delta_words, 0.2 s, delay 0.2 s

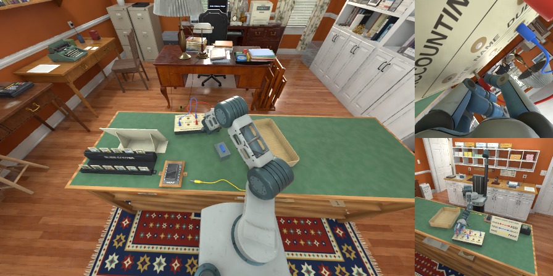R 35 672 783, -1 42 91, -2 -91 42, 0, tips 0 21 129, 13 0 160, 0 -19 95, -14 0 161. Base. Head 1 51. Camera 751, 0 77 63, 100 0 0

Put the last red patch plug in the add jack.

R down 4 near 1t500505495i483500491m500495501r518500490 B500500500 E499500
